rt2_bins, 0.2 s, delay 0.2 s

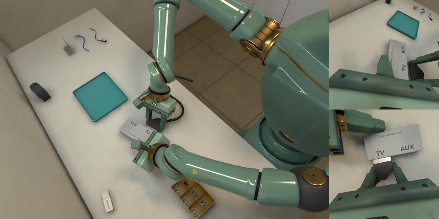R 516 -317 17, 38 13 -92, 33 -94 1, 46. L 614 -293 31, 22 -80 -56, -95 -30 6, 0. Camera 648 23 695, -24 -46 -85, -78 62 -11

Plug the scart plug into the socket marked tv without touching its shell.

0 128 128 128 128 128 128 172 128 128 128 128 128 128 255
